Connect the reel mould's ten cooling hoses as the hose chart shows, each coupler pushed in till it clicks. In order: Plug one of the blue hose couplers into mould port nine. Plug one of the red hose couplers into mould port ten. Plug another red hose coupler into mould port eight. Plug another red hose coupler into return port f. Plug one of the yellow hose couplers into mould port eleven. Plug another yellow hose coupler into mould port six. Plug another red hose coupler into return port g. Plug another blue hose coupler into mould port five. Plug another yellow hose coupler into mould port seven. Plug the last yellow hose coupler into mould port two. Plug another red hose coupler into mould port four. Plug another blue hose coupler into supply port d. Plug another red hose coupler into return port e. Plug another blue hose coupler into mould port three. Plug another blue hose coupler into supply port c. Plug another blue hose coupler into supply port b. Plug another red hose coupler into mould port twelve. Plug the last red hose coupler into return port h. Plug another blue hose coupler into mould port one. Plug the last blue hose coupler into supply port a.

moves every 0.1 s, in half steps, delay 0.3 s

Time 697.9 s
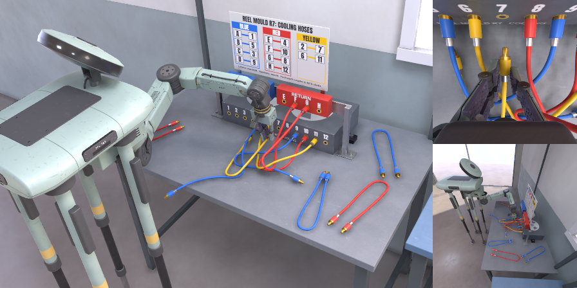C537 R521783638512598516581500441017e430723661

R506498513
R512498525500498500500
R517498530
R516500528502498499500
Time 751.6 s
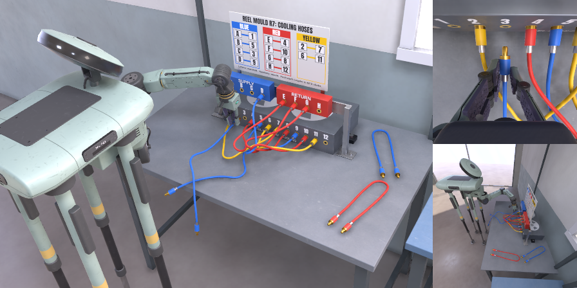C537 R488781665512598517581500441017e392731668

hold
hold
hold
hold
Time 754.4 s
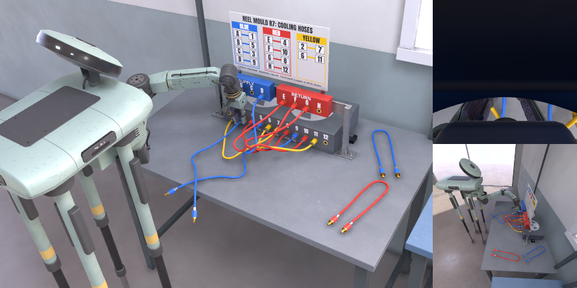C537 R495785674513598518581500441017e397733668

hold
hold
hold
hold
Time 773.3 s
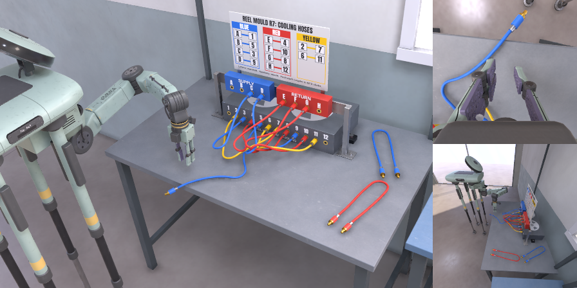C537 R439776601498600497418500557031e393729679

R467534467501550497500
R478530477501532497500
R490518489499514498500
R496506497
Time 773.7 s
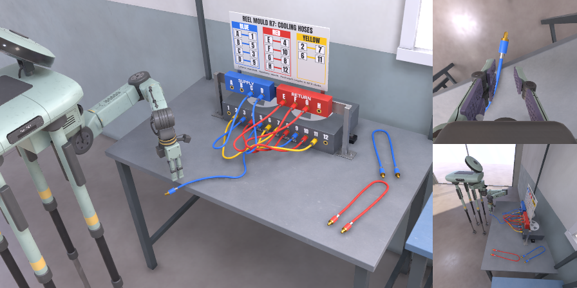C537 R428784591500600501456500590030e398734675

hold
hold
R503516501499498503500
R504532503
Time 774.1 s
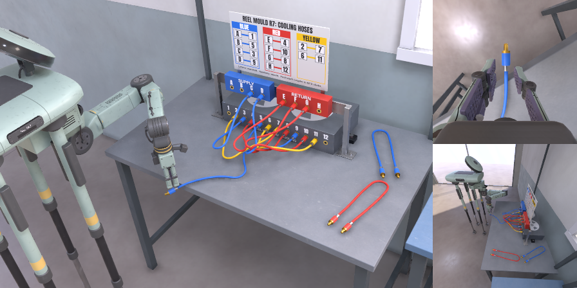C537 R425788588502600501470500595031e399737674

R504540503499498503500
R502542504499498503500
R501538502
R500528500500498500500
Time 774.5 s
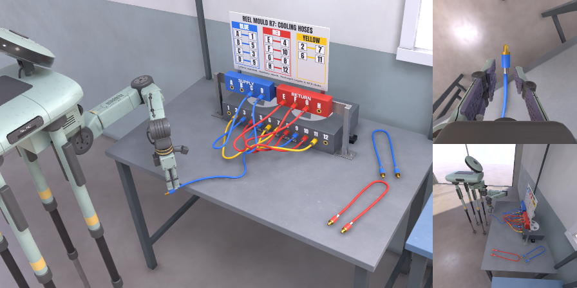C537 R426792589501600500469500595031e399739675

R500516500
hold
R500500500
R500498500500500500470
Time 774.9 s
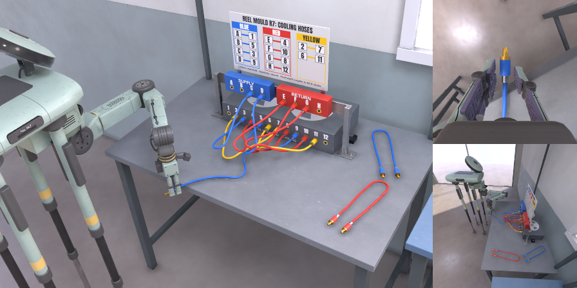C537 R426800589499600500468500595031e399744675

hold
R500500500
hold
hold
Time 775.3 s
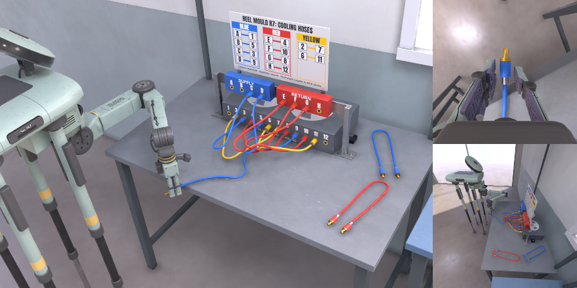C537 R426800589499600500467500595029e399744675

hold
hold
hold
hold
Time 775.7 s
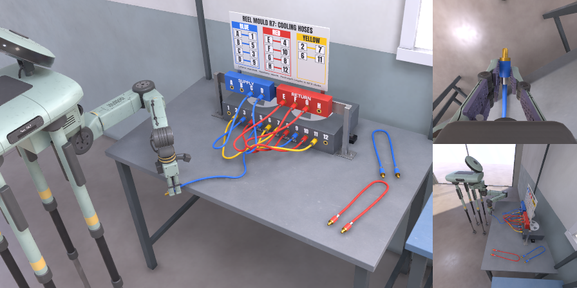C537 R426800589499600500467500595017e399744675

hold
R500498500
R500482500e502484499
R500464500e501472497
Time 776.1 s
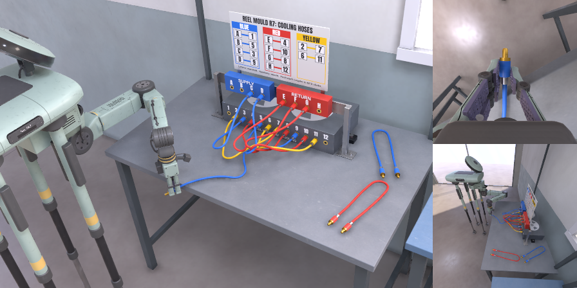C537 R426800589499600500467500595016e399744675

R500444500
R500434500
R500438500
R500452500
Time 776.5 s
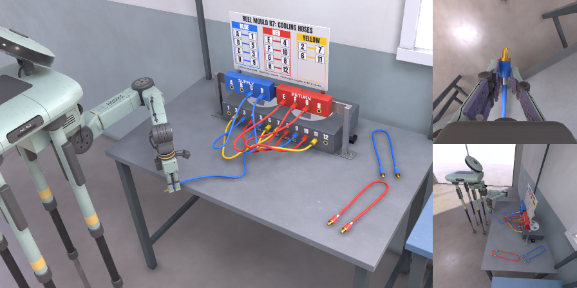C537 R426795589499600500467500595016e399741675

R500476500
hold
hold
hold
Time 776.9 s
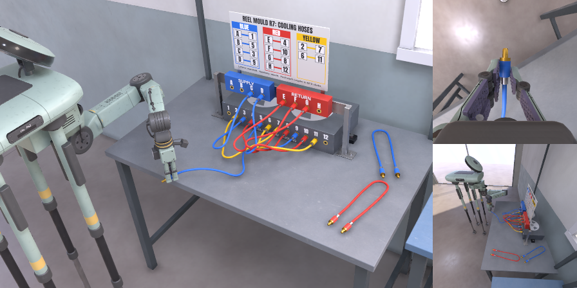C537 R426783589499600500467500595016e399735674

hold
R507488505499488503500
R516474510498472505500
R527456518494452510500e485476510
R529446524491438513500e479472512
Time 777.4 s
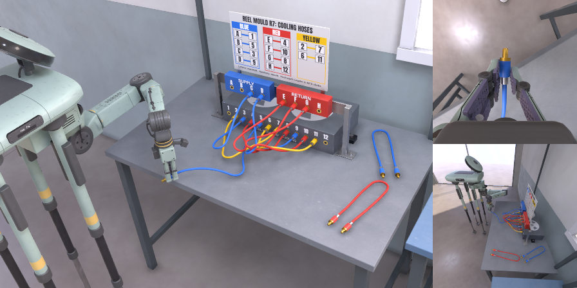C537 R426783589499600500467500594016e399735674

R531440527489434514500e476472514
R532440525488432512500
R532438525486430509500
R528440522486430507500
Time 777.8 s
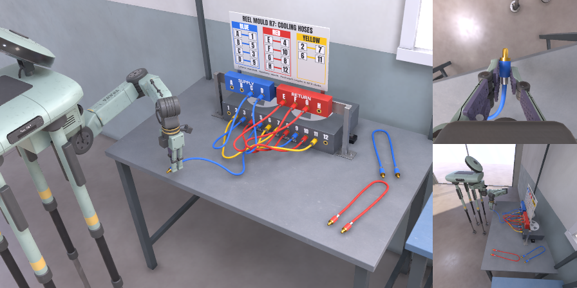C537 R432773593492599493434500575016e397731676

R526438523485428505500e460470519
R527438518487428502500e459464517
R527438516493428499500e462452509
R531442514497426499500e469442500
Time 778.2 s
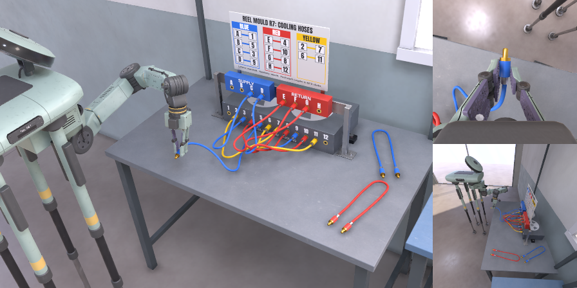C537 R438759598493597477405500531016e390727680

R538454515500426500500e475442494
R545468516500428500500
R552484520500428500500e500480491
R553492523500426500500e506488490
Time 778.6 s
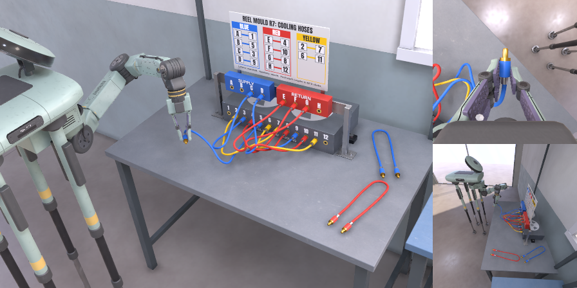C537 R445746602507596473403500477016e382716682

R546496531500426500500e509502496
R537494540502424499500e501494497
R528496549502426499500e499504503
R525498557500426500500
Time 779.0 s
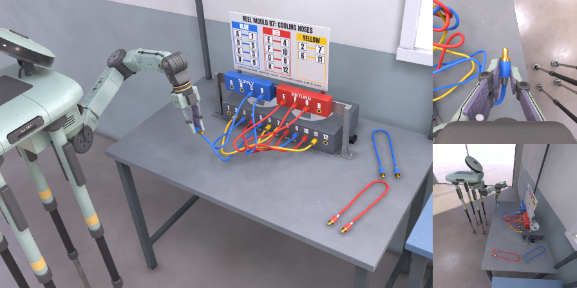C537 R456743606519596479429499430016e382710680

R527500560500426500500
R529500561502426499500e502492495
R529500559502426499500e512498492
R531502560501426502500e511484486
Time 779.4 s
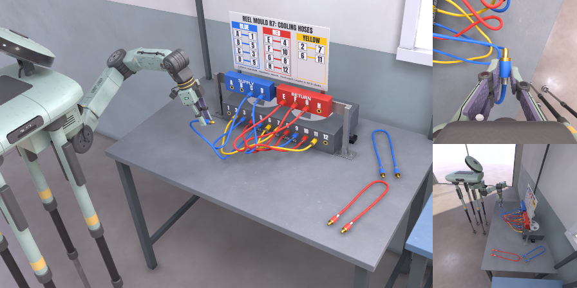C537 R462742617527596492476499403016e382710680

R535500559501426502500e512472479
R537498558500428500500e516474477
R540498565502428499500e528494480
R542500573502432499500e538512482
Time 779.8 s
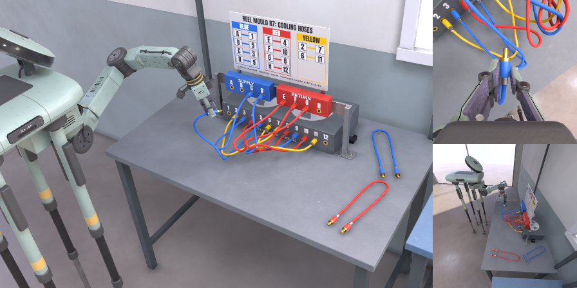C537 R469743630527596508531500405016e382708678

R546502587500446500500e531514485
R549502601500464500500e523510489
R546514600502482499500e518516496
R538528584e512524503
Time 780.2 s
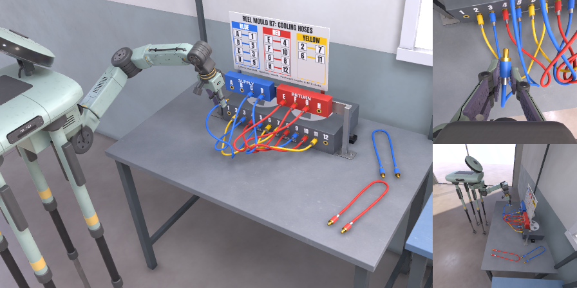C537 R478742645519596521574500433016e388706674

R529540561502500499500e509526505
R522540536e504520505
R512526516e504514503
hold
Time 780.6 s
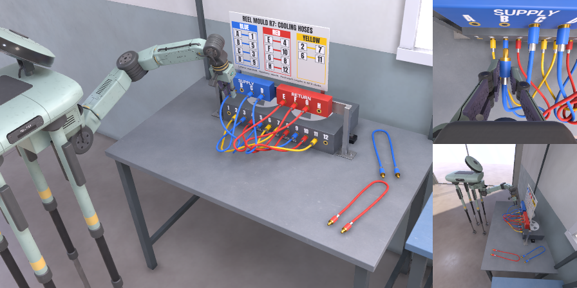C537 R488746665516596523582500443016e393710672

hold
hold
R504500509500498500500
R510500517501496502500
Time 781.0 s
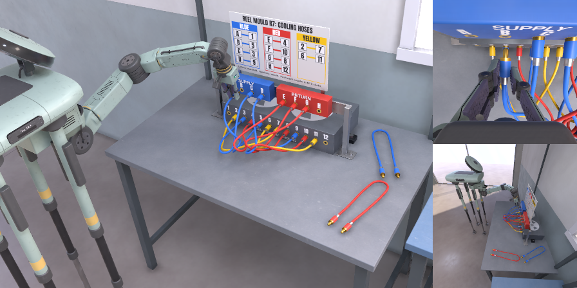C537 R490751668517596523582500442016e394713673

R512500521
R513500518
R513500518501500497500
R514500520503500496500
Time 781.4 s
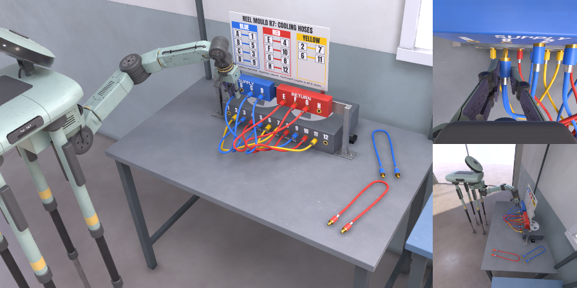C537 R491751670516596523583500444016e395713672

R517500525505500497500
R517500527507500497500
R517500525
hold
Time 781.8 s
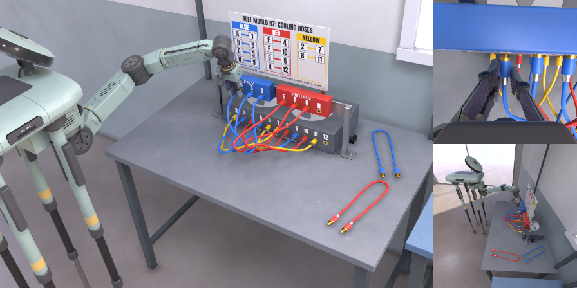C537 R493751673516596524583500444016e397714671

hold
hold
hold
R515500522
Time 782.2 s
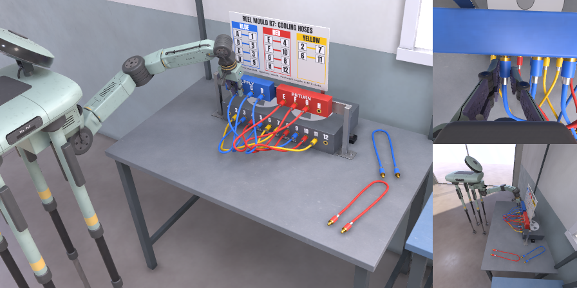C537 R494751674515596524583501444016e398714669

R516500523
hold
hold
hold
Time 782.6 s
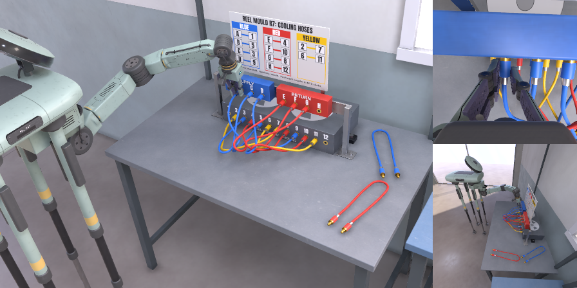C537 R494751674515596524583501444016e398714670

R507500510502500495500
R501500502499500498514
R500500500
R500500500e496496502
Re496496502
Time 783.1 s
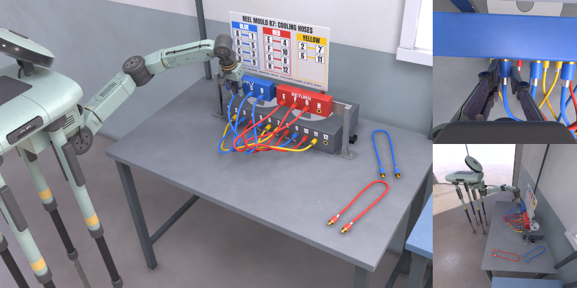C537 R494751674515596524583501444016e398714670

hold
hold
hold
hold
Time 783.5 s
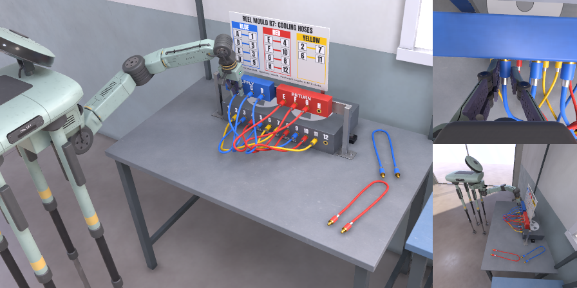C537 R494751674515596524583500444020e398714670

R500496500
R499480498
R495462494
R480452472e486472498
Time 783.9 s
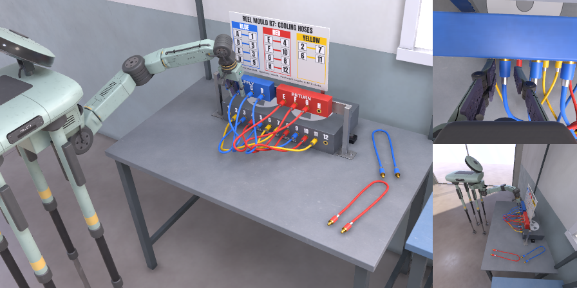C537 R494751674516596524583500444030e398714670

R462456445e474468506
R446472424e465474515
R438488412e464482517
R434498410498500501500e468484516
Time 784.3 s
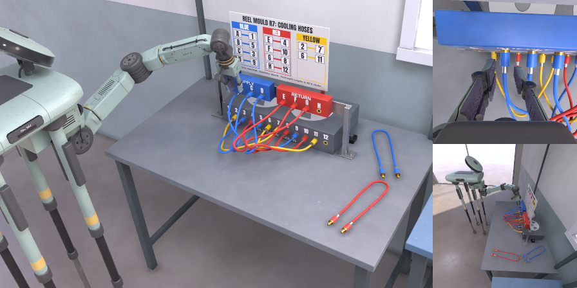C537 R491743670516596524583500444030e397710669

R436498409e474486510
R436496409e482484504
R439498414e487486502
R453498434e493490499
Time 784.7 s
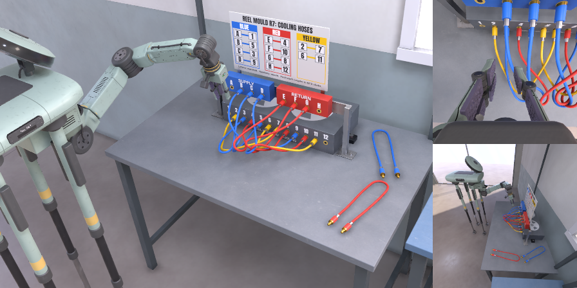C537 R478740652516596524583500444030e389706673

R469500455e498494496
R483500475
hold
R499500498
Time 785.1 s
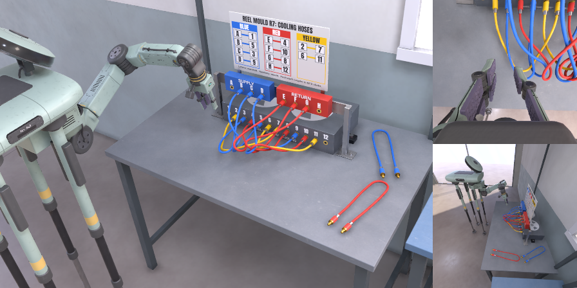C537 R466739636517596524583500444030e386702673

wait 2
B500498500
B500495500
B501493500
B501490500
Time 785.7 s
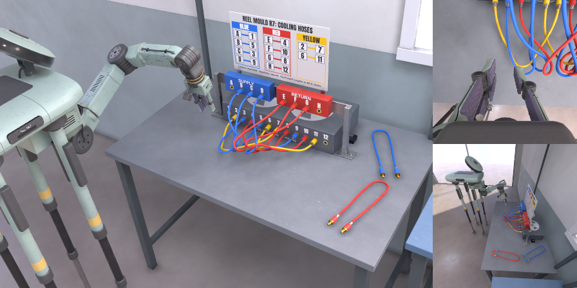C537 R465739634516596524583500444030e386702673

B502486500
B502483500
B502480500
B502478501
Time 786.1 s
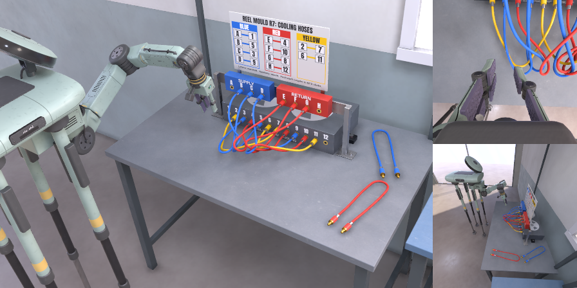C537 R467739632516596523583500444030e388702672

R500500500 B503475501
B503473500
B503470500
B503468500
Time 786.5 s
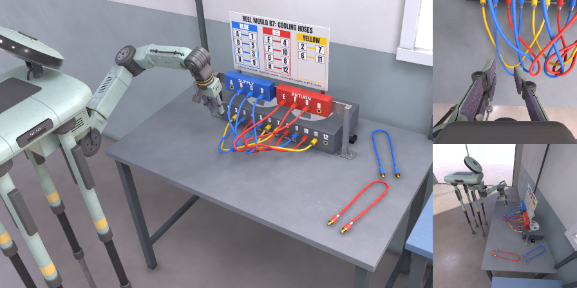C537 R474739628516596523583500444030e395702667

B504465501
B504464500
B504462500
B504460500
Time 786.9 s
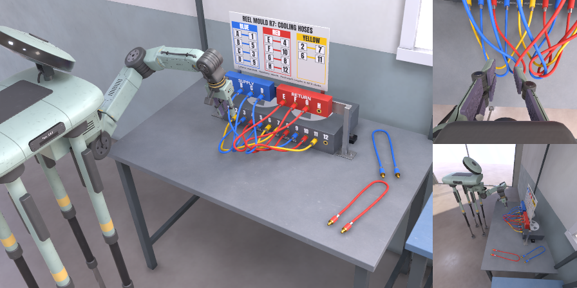C537 R486739622516596523583500444030e406702661

B504459501
B504458501
B505456501
B505456500
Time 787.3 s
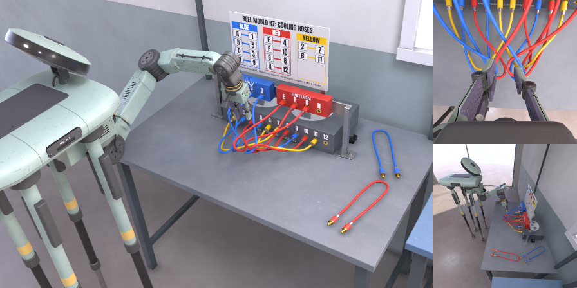C537 R500740614516596523583500444030e421702653

B505455500
B504454500
B504455501
B505455501
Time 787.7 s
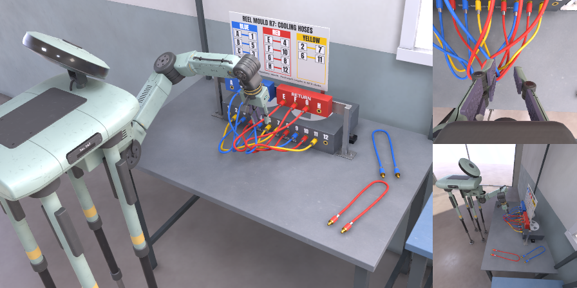C537 R516740605516596524583500444030e437702644

B505455501
B505456500
B505456500
B504457500
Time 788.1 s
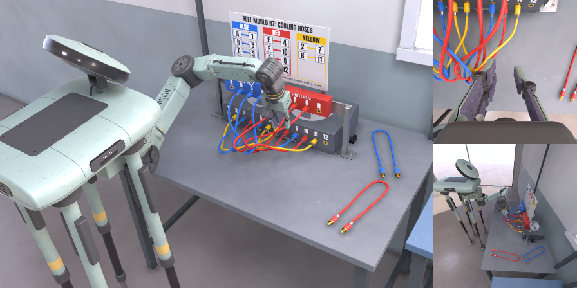C537 R533739595516596524583500444030e454702634

B504457501
B504459501
B504461500
B504462500
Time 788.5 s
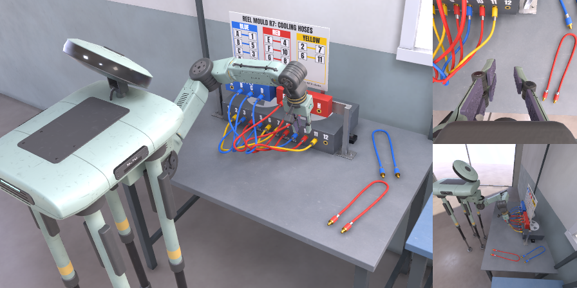C537 R550739586516596523583500445030e471702624

B504464500
B504465501
B504467501
B503470500
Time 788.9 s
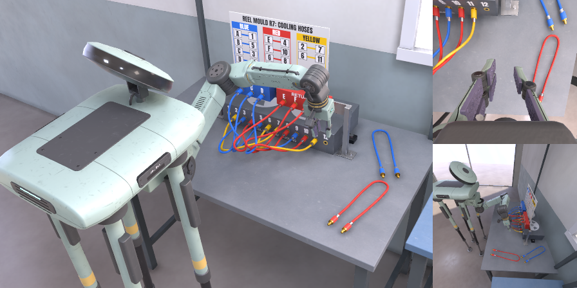C537 R565739577516596524583500445030e485702616

B503473500
B502476500
B502478501
B502481500
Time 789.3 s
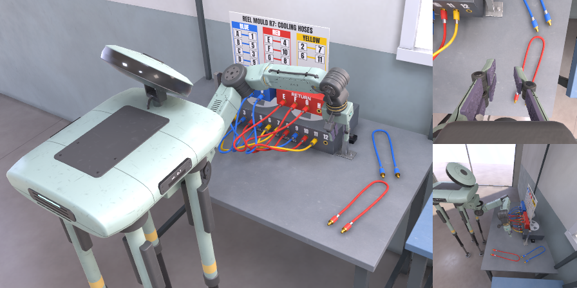C537 R578740570515596524583500445030e498702609

B502483500
B501486500
B501489500
B501493500
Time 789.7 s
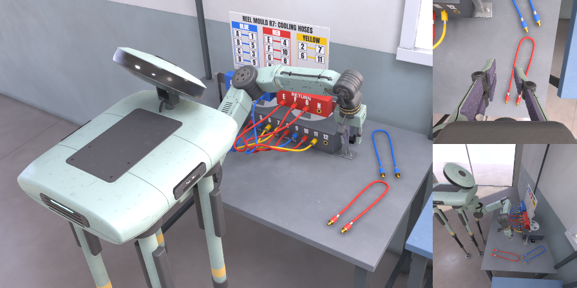C537 R586739566516596524583500445030e506702604

B501496500
hold
hold
R497506495500514500500
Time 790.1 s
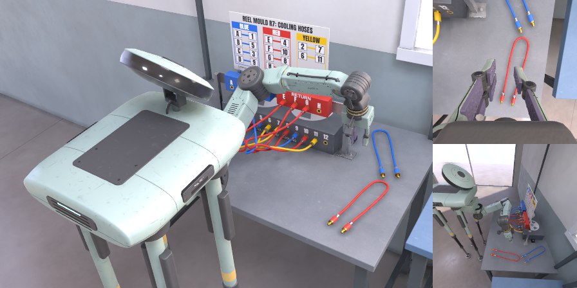C537 R590740563515596524583500445030e511702602

R497512488500530500500
R496520482498546501500
R493526477498556501500
R491530473498564501500e489534523
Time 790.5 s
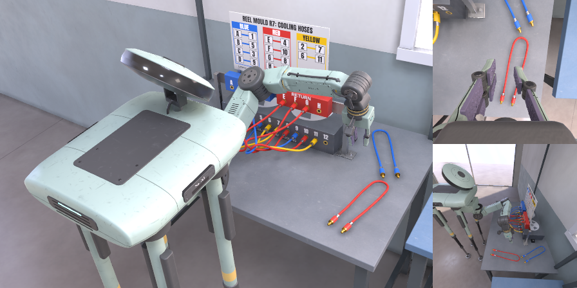C537 R590740563516596523581500442030e511703602

R491528473499568503500
R491528471499568503500
R491530471498568501500
R491532471500570500500e497546517
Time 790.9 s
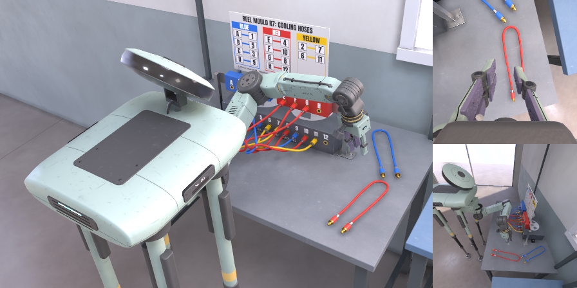C537 R589745558523596514552500415030e509709607

R491530471501572502500e502544513
R491530471501570502500e506542508
R491532471499570503500e506546508
R489530472499570503500e509544505
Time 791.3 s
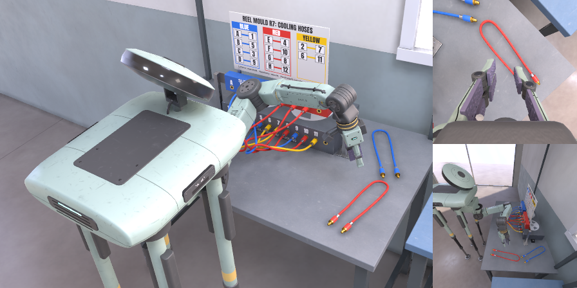C537 R587752552527596501503500400030e508719611

R488530470501570502500e513542500
R489530472503568501500e516538497
R489530472501568502500e519536493
R490530474501570502500e522530490
